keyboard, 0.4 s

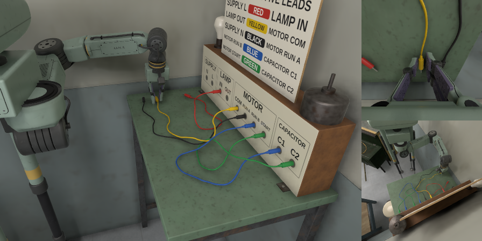R -91 482 977, -6 98 20, -96 0 -27, 19. Base. Camera 504, 1 52 86, 100 -1 0

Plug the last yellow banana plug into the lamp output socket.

> x19
